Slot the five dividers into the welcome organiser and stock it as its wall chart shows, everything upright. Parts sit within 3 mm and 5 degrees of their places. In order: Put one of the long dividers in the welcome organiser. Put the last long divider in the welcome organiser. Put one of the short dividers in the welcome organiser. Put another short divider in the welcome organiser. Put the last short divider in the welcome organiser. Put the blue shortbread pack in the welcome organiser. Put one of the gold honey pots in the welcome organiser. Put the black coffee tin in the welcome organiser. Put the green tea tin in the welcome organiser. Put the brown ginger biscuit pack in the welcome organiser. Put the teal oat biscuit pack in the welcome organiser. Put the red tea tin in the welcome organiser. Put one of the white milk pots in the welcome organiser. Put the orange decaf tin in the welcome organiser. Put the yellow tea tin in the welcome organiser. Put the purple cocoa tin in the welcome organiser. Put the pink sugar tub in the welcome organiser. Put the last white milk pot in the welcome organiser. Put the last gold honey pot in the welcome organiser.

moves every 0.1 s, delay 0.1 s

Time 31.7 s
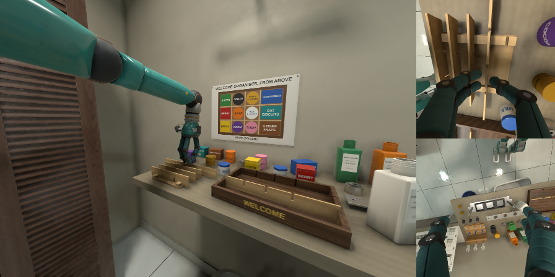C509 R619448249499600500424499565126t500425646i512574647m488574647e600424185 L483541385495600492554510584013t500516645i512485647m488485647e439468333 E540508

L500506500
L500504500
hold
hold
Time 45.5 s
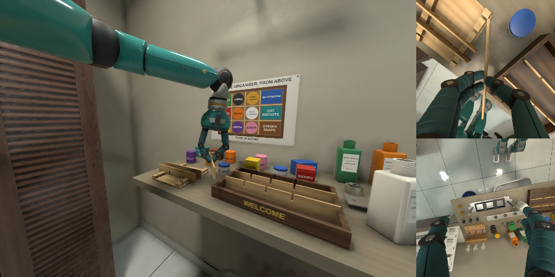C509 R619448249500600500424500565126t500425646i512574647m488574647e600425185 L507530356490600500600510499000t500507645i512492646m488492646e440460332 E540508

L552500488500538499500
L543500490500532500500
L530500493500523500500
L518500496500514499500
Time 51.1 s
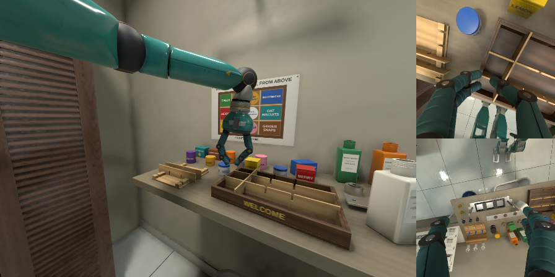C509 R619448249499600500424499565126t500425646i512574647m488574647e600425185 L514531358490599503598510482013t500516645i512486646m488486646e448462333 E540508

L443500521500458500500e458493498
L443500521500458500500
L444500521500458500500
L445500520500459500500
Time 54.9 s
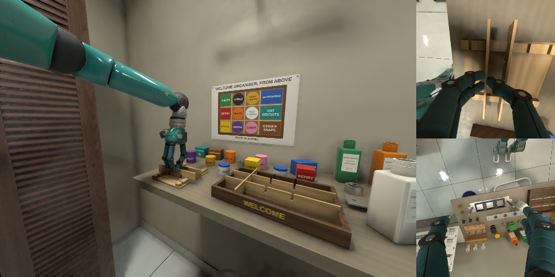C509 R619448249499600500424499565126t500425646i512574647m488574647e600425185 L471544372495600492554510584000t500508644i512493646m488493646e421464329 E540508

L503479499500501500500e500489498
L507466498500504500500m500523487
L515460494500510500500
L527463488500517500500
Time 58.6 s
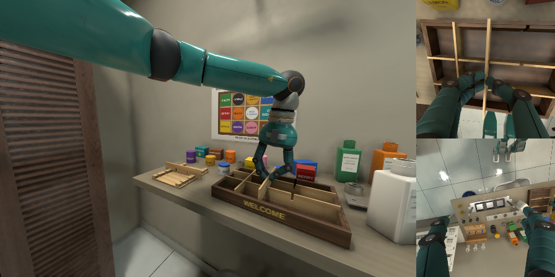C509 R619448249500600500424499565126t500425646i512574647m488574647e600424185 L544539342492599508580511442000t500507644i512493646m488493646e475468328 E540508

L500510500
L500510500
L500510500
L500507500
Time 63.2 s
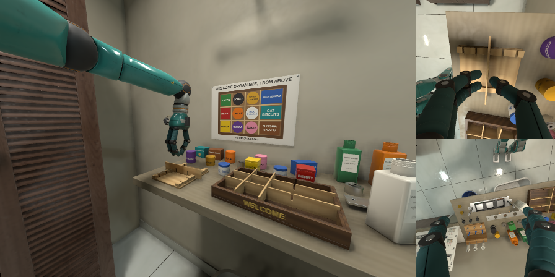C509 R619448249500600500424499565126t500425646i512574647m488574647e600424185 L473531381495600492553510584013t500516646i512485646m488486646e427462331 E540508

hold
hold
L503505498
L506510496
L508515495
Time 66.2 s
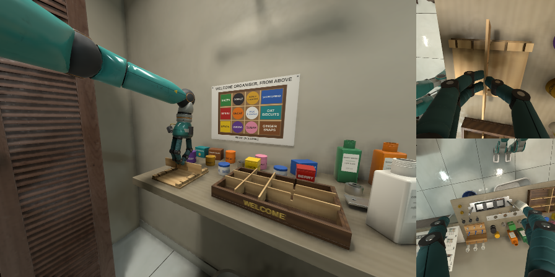C509 R619448249500600500424499565126t500425646i512574647m488574647e600424185 L476538379494600492555510583000t500506644i512492646m488492646e428465331 E540508

L526463485500515500500
L538473478499522500500
L548484473499528500500
L553494470500531500500
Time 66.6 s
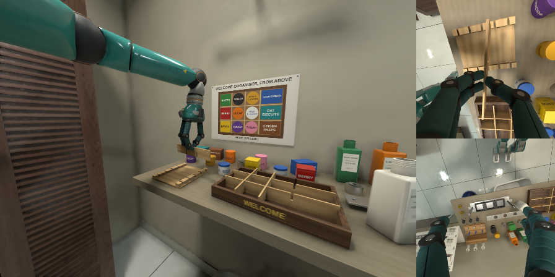C509 R619448249500600500424499565126t500425646i512574647m488574647e600424185 L492523370492600494578510562000t500506644i512492646m488492646e435458332 E540508

L556498469500532500500
L556500468500533500500
L556500468500533500500
L555500468500532500500e543498495
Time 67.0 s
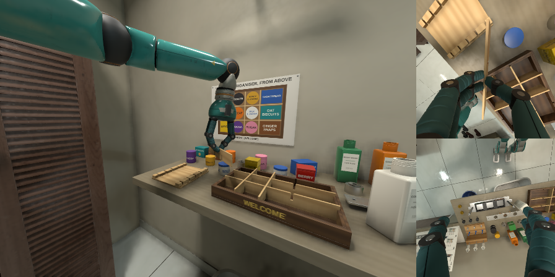C509 R619448249500600500424499565126t500425646i512574647m488574647e600424185 L513523359490600498596510524000t500506644i512492646m488492646e446458332 E540508

L555500468500532499500
L555500468500532499500
L555501468499532500500
L552502471500530500500
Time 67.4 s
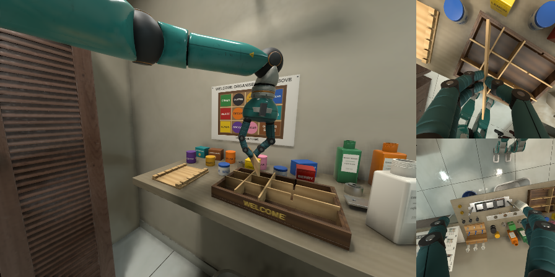C509 R619449249499600500424499565126t500425646i512574647m488574647e600425185 L536523345491600503597509477000t500506644i512492646m488492646e466459330 E540508

L545506474500526499500
L534512480500520499500
L521518488500513499500
L511520494500507499500
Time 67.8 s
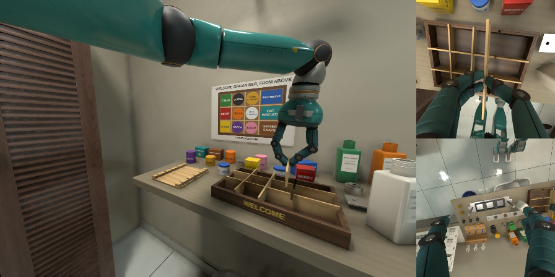C509 R619448249500600500424499565126t500425646i512574647m488574647e600425185 L554528334493600506582509444000t500506644i512492646m488492646e484464323 E540508

L504515498500503500500
L501508499
L500503500
L500501500
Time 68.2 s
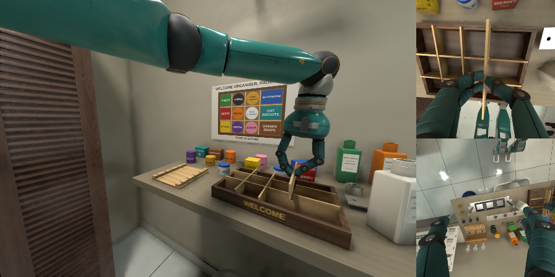C509 R619448249500600500424499565126t500425646i512574647m488574647e600425185 L556532334493600506581509442000t500506644i512492646m488492646e486466322 E540508

hold
hold
L501505499502500501500
L502509498504500503500
L502510498
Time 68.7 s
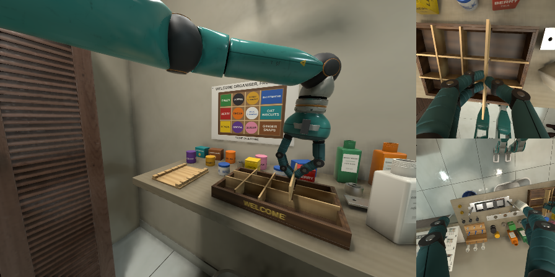C509 R619448249500600500424499565126t500425646i512574647m488574647e600425185 L556534333491599508580512442000t500506644i512492646m488492646e487467321 E540508

L501507500
L499505501
L499505500t500473483i500524486
L500505500
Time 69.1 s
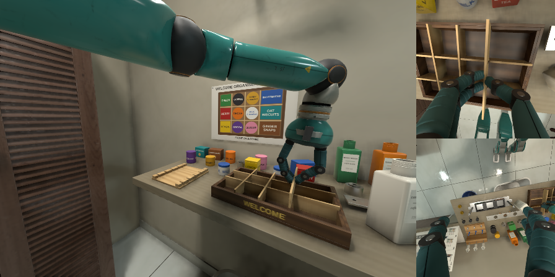C509 R619448249500600500424499565126t500425646i512574647m488574647e600425185 L556537333490599509580513442000t500506644i512492646m488492646e488468321 E540508

L500504500
L500504500
L500504500
L500503500
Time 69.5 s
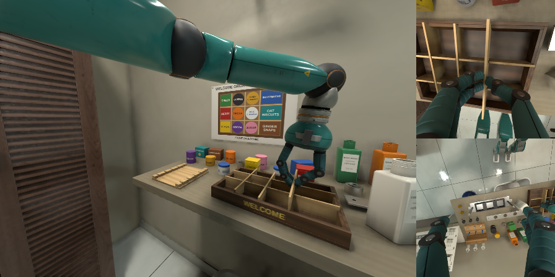C509 R619448249500600500424499565126t500425646i512574647m488574647e600425185 L556539333490599509580513442000t500506645i512492646m488492646e488469321 E540508

hold
hold
L500505500
L500510500499500500500
L500511500
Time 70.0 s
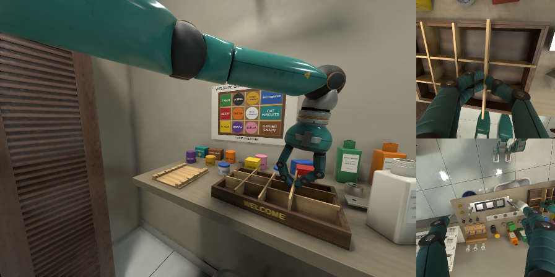C509 R619448249500600500424499565126t500425646i512574647m488574647e600425185 L556540333490599509580513442000t500506645i512492646m488492646e488470321 E540508

L500509500
L500507500
L500505500
hold
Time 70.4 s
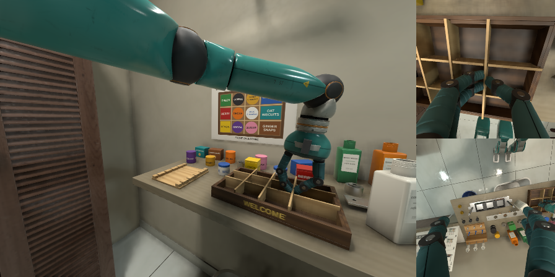C509 R619448249500600500424499565126t500425646i512574647m488574647e600424185 L556544333490599508580513442000t500506645i512492646m488492646e488472321 E540508

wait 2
Lt500486493i500513494m500513494
Lt500501500i500501500m500501500
Lt500502500i500499500m500499500
Lt500502500i500497500m500497500
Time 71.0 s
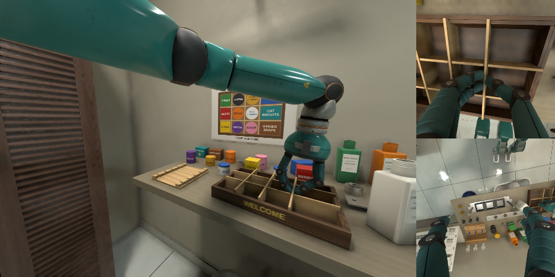C509 R619448249500600500424499565126t500425646i512574647m488574647e600425185 L556544333490599508580513442000t500507645i512491646m488491646e489472321 E540508

L500502500t500503500i500496500m500496500
Lt500509500i500492500m500492500
Lt500518500i500484500m500484500
Lt500524500i500477500m500477500
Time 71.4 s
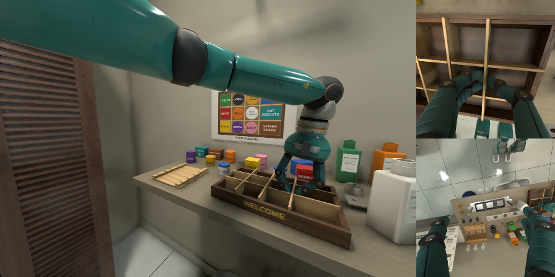C509 R619448249499600500424499565126t500425646i512574647m488574647e600425185 L556545333490599508580513442008t500512645i512487646m488487646e488472321 E540508

Lt500521500i500480500m500480500
hold
Lt500506500
hold
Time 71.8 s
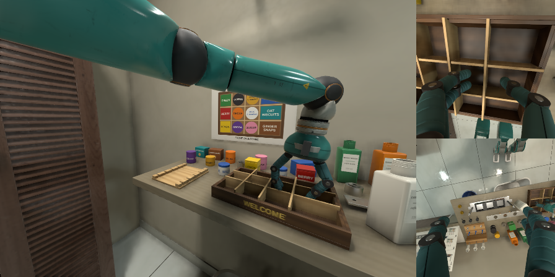C509 R619448249500600500424499565126t500425646i512574647m488574647e600425185 L556544333490599508580513442056t500537645i512464646m488464646e488472321 E540508

hold
hold
L500495500
L500488500
L500477500
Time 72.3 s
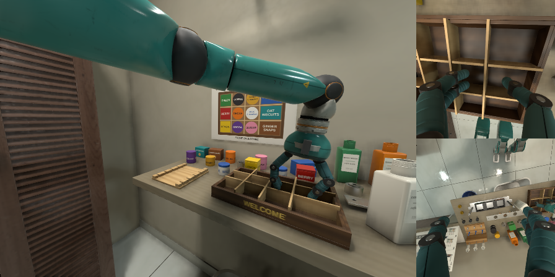C509 R619448249499600500424499565126t500425646i512574647m488574647e600425185 L556543333490599508580513442058t500538645i512463646m488463646e488472321 E540508

L500469500
L500462500
L500459499
L500457500
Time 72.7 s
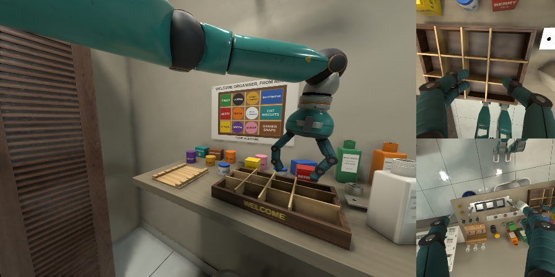C509 R619448249500600500424499565126t500425646i512574647m488574647e600425185 L556529333490599508580513442058t500538645i512463646m488463646e487465321 E540508

L500458500
L500460500
L500465500
L501474500
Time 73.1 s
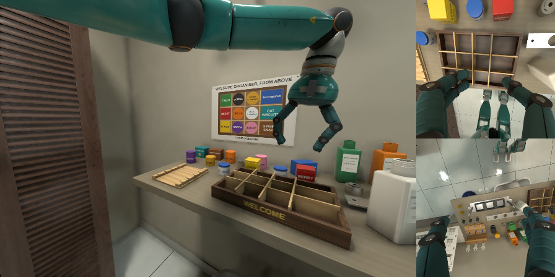C509 R619448249500600500424499565126t500425646i512574647m488574647e600425185 L556511333490599508580513442058t500538645i512463646m488463646e487457319 E540508

L500484500
L500493500
hold
hold
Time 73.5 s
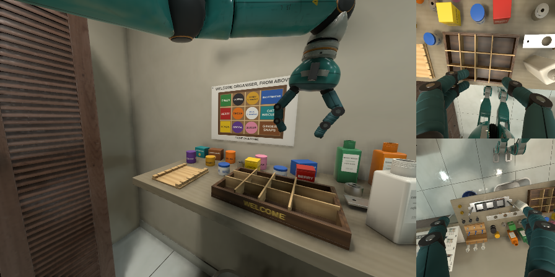C509 R619448249500600500424499565126t500425646i512574647m488574647e600425185 L556505333490599508580513442058t500538645i512463646m488463646e488453318 E540508

L500500500
hold
B502498499
B506494496
B510488493
B515483490
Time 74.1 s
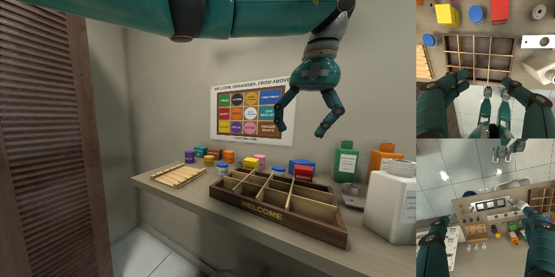C508 R618446247500600500424500565126t500425646i512574647m488574647e599423184 L556504332491599508580513442058t500538645i512463646m488463646e487451317 E540508

B519479487
B522476485
B525472483
B528468481
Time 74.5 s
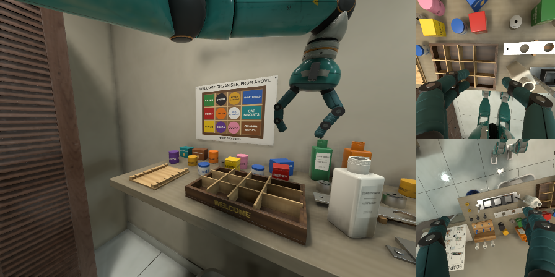C508 R625446251500600500425500566126t500425646i512574647m488574647e603423188 L563503336490599508580513441058t500538645i512463646m488463646e492451321 E540508

B530466479
B532464478
B533462477
B534461477
